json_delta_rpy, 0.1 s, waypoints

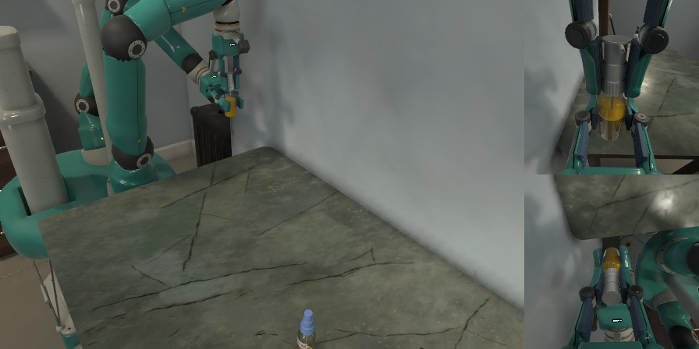R 329 -270 216, 0 0 -100, -100 8 0, 21. L 328 -281 162, -1 -98 -21, -100 1 1, 31. Camera -212 -1211 595, 48 70 -52, 82 -57 0

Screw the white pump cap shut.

{"right": {"position": {"x": 0.1, "y": -0.3, "z": 0.0}, "rotation": {"roll": 0.0, "pitch": -0.2, "yaw": -0.3}, "grip": 0.13}, "left": {"position": {"x": -0.1, "y": -0.5, "z": 0.1}, "rotation": {"roll": -0.3, "pitch": -0.3, "yaw": 0.3}, "grip": 0.58}}
